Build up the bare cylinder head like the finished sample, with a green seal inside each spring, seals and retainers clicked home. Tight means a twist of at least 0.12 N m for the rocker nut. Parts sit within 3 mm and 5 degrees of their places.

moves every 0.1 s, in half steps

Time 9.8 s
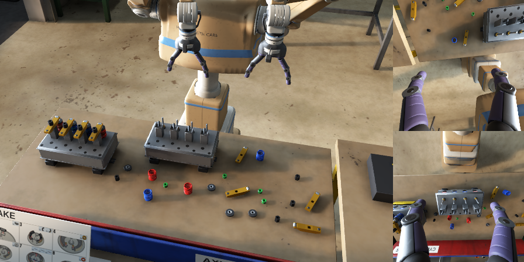C543 R493702558500600500596500472126t500426646i500574647e445622586 L564693536500600500404500528126t500575646i500426647e613619563

R499498504 L499498504
L499496502
L502494501498496499500
L509492498498490501500
L518490495497484503500e515502512
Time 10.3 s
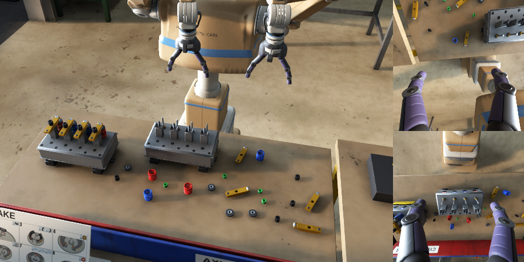C543 R493702558500600500596500472126t500426646i500574647e445622586 L565693536500600499403500525126t500575646i500426647e613619563

L526488488496478505500e521500520
L532484488496472507500e526502526
L541482488494466509500e531506529
L547484486495462511500e539510533
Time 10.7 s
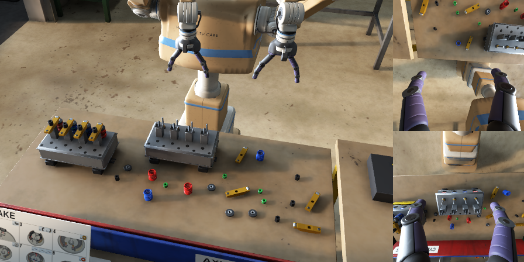C543 R493702558500600500596500472126t500426646i500574647e445623586 L571690533495600497400495509126t500575646i500426647e620620569

L554484486496456514500e542512536
L557486489498452516500e545518541
L560490492497448518500e549526542
L560496494500448523500e551536543
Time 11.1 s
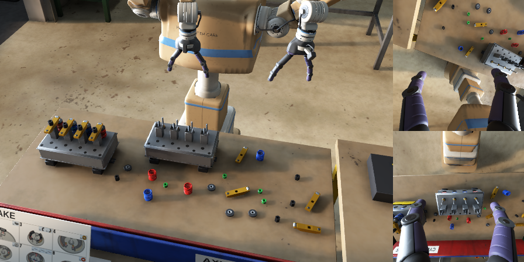C543 R493702558500600500596500472126t500426646i500574647e445622586 L584688529484598491406482472126t500575646i500426647e630624578

L559502495503446526500e553544541
L554510498507446529500e552554537
L546518498510448532500e549560532
L537528500513450535500e545570525
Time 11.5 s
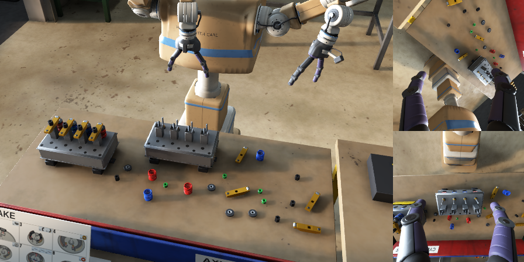C543 R493702558500600500596500472126t500426646i500574647e445623586 L595690528467593486429466438126t500575646i500426647e641636586

L525538501517454536500e541576515
L509544498521460537500e534580503
L493548496525464536500e526582488
L477550494528470533500e517582476
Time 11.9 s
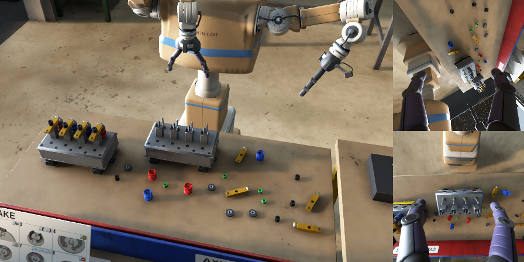C543 R493702558500600500596500472126t500426646i500574647e445622586 L597699527447584487462462416126t500575646i500426647e649653587

L460550493531476531500e506578462
L446546492532482527500e499570452
L436540491532488519500e489556441
L428536491534494513500e480548430
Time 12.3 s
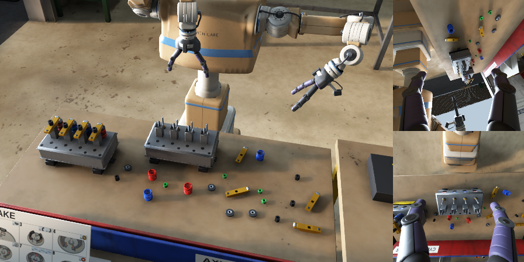C543 R493702558500600500596500472126t500426646i500574647e445622586 L587709524432574497481478404126t500575646i500426647e649667578

Re506500502 L427530493531496506500e472532426
L429524493529498500500e468516427
L436516493525500490500e462498427
L445514495523500484500e458480433
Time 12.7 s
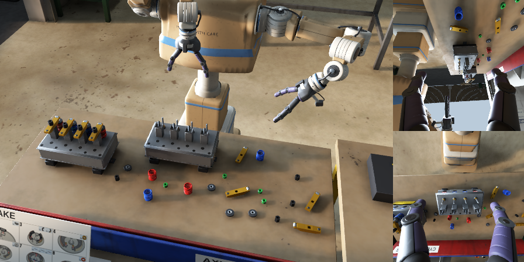C543 R493702558500600500596500472126t500426646i500574647e445622586 L572715522432572512482500402126t500575646i500426647e642671563

L458506493518498478500e454468440
L472502490516494473500e456458447
L487500488511490468500e456448457
L502496484508488465500e456438465
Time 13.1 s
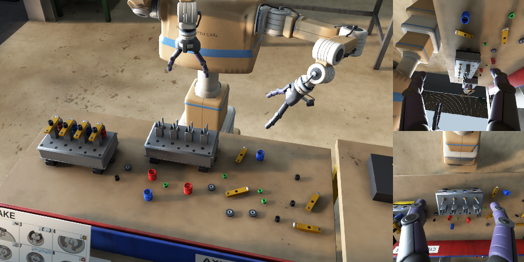C543 R493702558500600500596500472126t500426646i500574647e445622587 L566717520444580519486514402126t500575646i500426647e633663552

L517492482504484462500e459434476
L528488481500482463500e466434489
L538486481497480464500e468438495
L546482482495478465500e471440500
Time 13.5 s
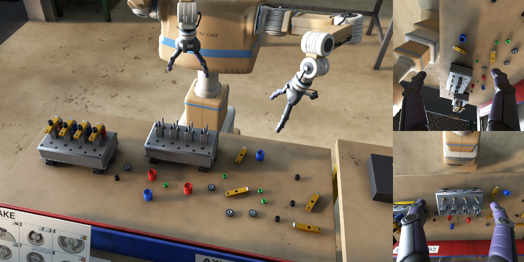C543 R493702558500600500596500472126t500426646i500574647e445622587 L573716515467593515505517402126t500575646i500426647e626649549

L553478481494478467500e474444505
L554472484494478469500e476446510
L551472487493478473500e480454513
L549472488492480477500e484460514
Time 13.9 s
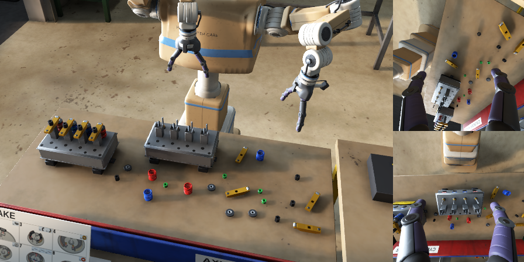C543 R493702558500600500596500472126t500426646i500574647e445622587 L585711511486599507524510404126t500575646i500426647e622638552

L546472492493482481500e484466512
L541474495494482484500e487470511
L532478498495486486500e487476509
L523482500497490489500e490484506
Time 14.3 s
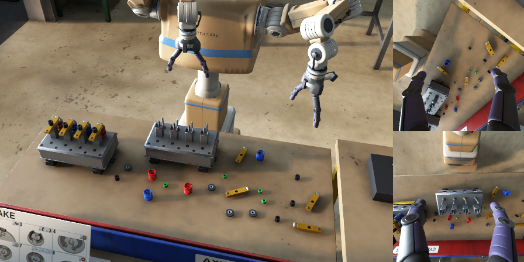C543 R493702558500600500596500472126t500426646i500574647e445622587 L594706508497600501537502407126t500575646i500426647e621632555

L514488502498494493500e493490502
L506492502
hold
hold
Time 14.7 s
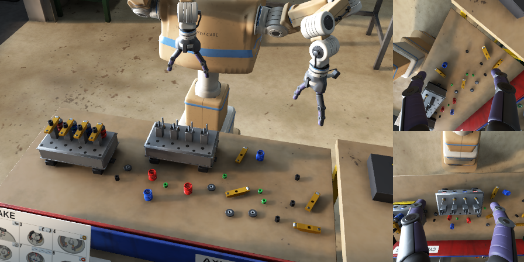C543 R493702558500600500596500472126t500426646i500574647e445622586 L596705508500600500540500408126t500575646i500426647e620630556

hold
hold
L496496505
L496494507
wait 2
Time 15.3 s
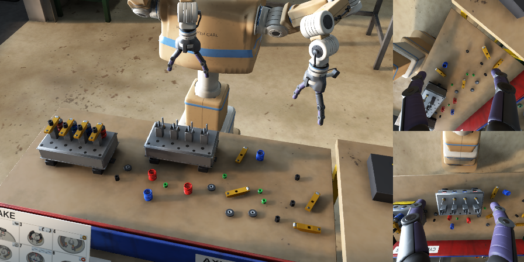C543 R493702558500600500596500472126t500426646i500574647e445622586 L596705509500600500540500408126t500575646i500426647e620630556

hold
R484498504 L489500503498498499500t500492500i500508500
R467498508e476490512 L474506503498496499500t500488500i500512500
R445498512e456488517 L454512502500492500500t500489500i500511500
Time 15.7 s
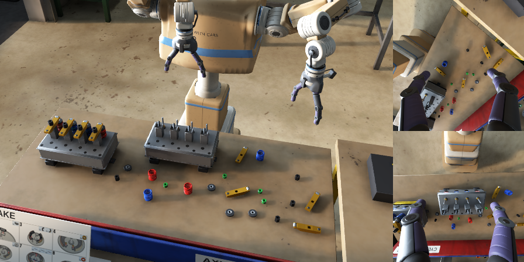C543 R488702559500600500596500472126t500426646i500574647e442621587 L593706508500600500542500409112t500565646i500436647e619630556

R426498513e438492516 L438518500500488500500t500492500i500511500
R407498514e422498518 L424524498500486500500t500494500i500511500
R396498517e414500526 L414530497500484500500t500495500i500511500
R393498519e416502533 L414530497499484502500t500494500i500511500
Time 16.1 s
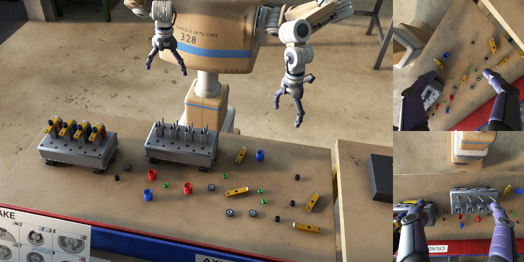C543 R469702562501600500596499472126t500426646i500574647e426620592 L576712507501600500551500414091t500556646i500449647e612631549

R391500520 L418528498499486502500t500493500i500511500
R393500519 L434522501499488502500t500492500i500511500
R393498519e437498555 L450516501498490501500t500492500i500511500
R396498517e446496560 L471506500t500492500i500512500
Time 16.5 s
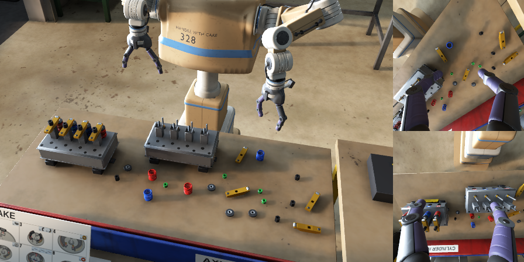C543 R446702565501600500596499472126t500426646i500574647e408621603 L563717507500600500558499418068t500547646i500462647e603633544

R395496519e448504554 L489500503t500492500i500512500
R396498517e448514546 Lt500493500i500512500
R400498516e455516542 Lt500489500i500506500
R418498513e468514533 Lt500488500i500506500
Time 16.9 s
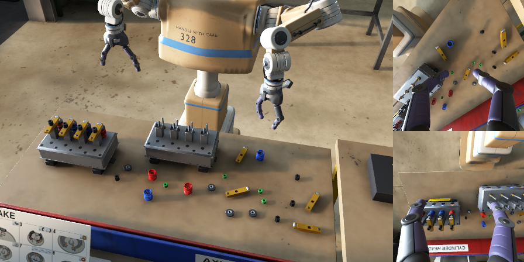C543 R425702568501600500596499472126t500426646i500574647e397623614 L563717507500600499558499418045t500535647i500474647e602633543

R437498510e480510521 Lt500488500i500504500
R465498505 L501498502t500495499i500509498
R487498503 Lt500482494i500528489
Lt500494499i500507498
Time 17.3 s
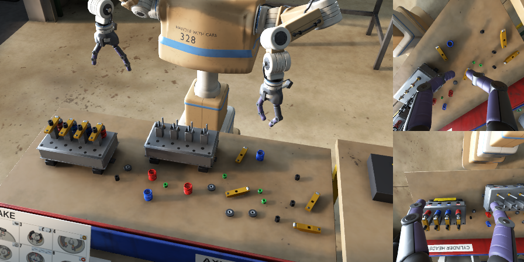C543 R418702569501600500596499472126t500426646i500574647e394625618 L562717507500600499558499418021t500523645i500486644e602633543

R501496502 Lt500500501i500492502
hold
Li500490503
hold
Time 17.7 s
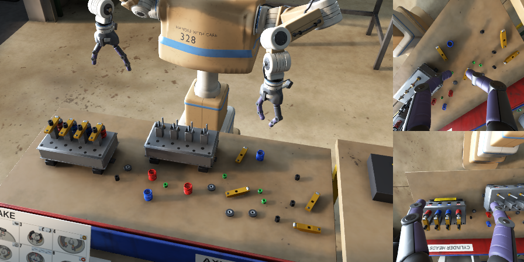C543 R418702569500600500596500472126t500426646i500574647e394625618 L563717507500600499558499418028t500523646i500478647e602633543

hold
L502498501
R503496505 L504498501
hold
hold
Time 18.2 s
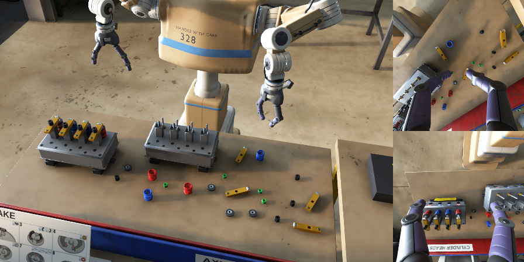C543 R418702569500600500596500472126t500426646i500574647e394625618 L563717507500600499558499418029t500523646i500478647e602634543

hold
hold
R501508502e484536481 L499508502e502538484
R501522502e481556478 L499522502e507572473
R499532502e491552487 L501532502e506572479
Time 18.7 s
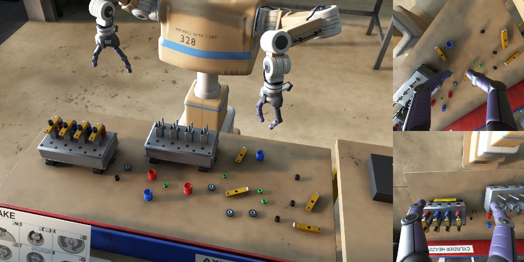C543 R418705569500600500596500472126t500426646i500574647e391631616 L563721506500600499558500419029t500523646i500478647e604641540

R499524502e501530496 L501526502e498542491
R501512504 L503512505e495518496
hold
hold
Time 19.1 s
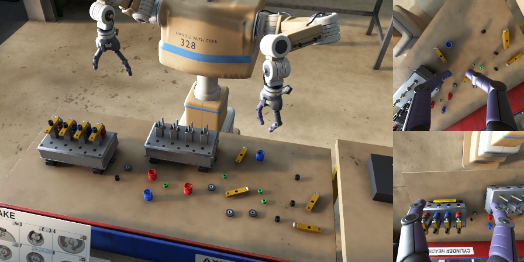C543 R418708570500600500596500472126t500426646i500574647e391635616 L563723507500600499558499418029t500523646i500478647e605646540

hold
hold
B500500499
B502498491
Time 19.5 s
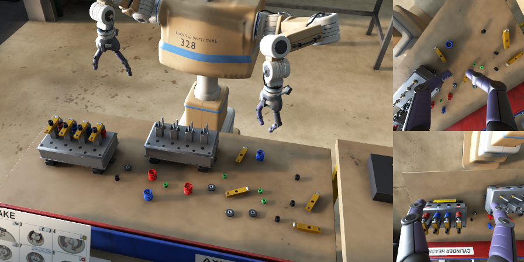C543 R418708570500600500596500472126t500426646i500574647e391635616 L563723506500600499558499418029t500523646i500478647e604646540

B505494474
B508489456
B510487446
B510486446
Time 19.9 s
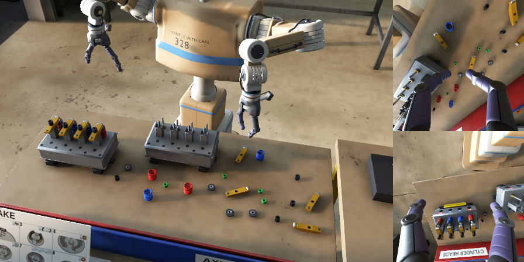C543 R406708580500600500591500460126t500426646i500574647e386635628 L541723499500600500547499412029t500523646i500478647e589646528

B509488454
B506492468
hold
hold
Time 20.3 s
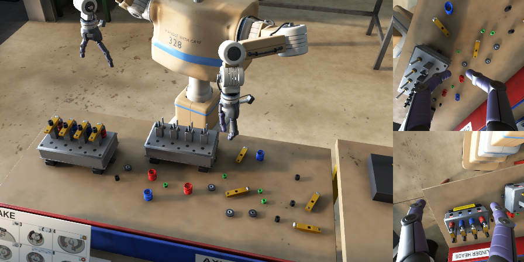C543 R399708588500600500588500453126t500426646i500574647e383635639 L528723497500600499540499408029t500523646i500478647e576646520

hold
hold
hold
hold
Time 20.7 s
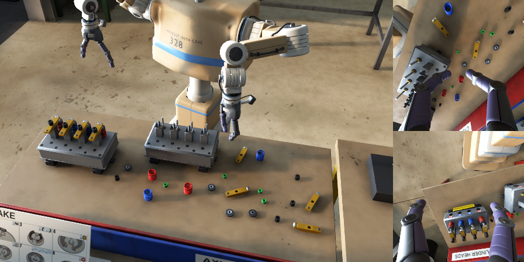C543 R400708588500600500588500453126t500426646i500574647e383635639 L529723496500600499540499408029t500523646i500478647e576646520

hold
hold
L501502502
L501510502e494498500
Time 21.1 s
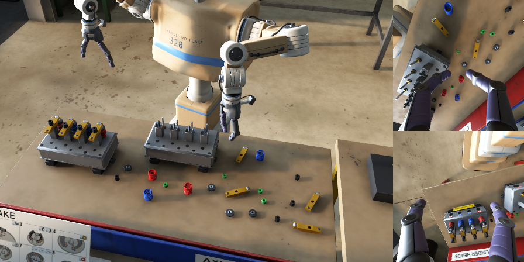C543 R400708588500600500588500453126t500426646i500574647e383635639 L529724496500600499540499408029t500523646i500478647e576646520

L501532502502500501500
L501556502
L501576502
L501588502
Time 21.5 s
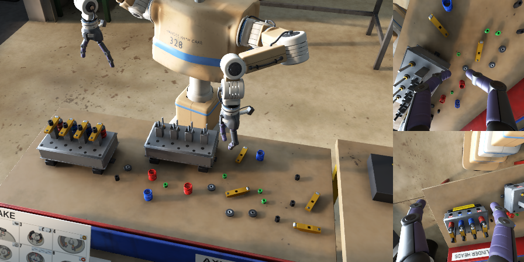C543 R400708588500600500588500453126t500426646i500574647e383635639 L529737496500600501540500408029t500523646i500478647e576651518

L501592502
L501590502
L501586502
L501584502
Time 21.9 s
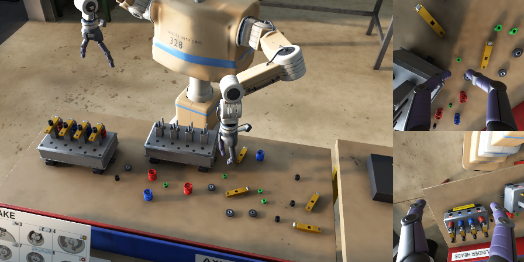C543 R400708588500600500588500453126t500426646i500574647e383635639 L529757496500600501540501408029t500523646i500478647e574663514

L501568502
L501552502e485528494
L501528502
L501508502498498499500
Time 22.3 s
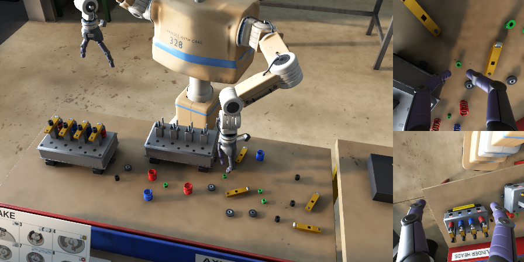C543 R400708588500600500588500453126t500426646i500574647e383635639 L529766497500600500540500408029t500523646i500478647e572669513

L501500502
hold
hold
hold
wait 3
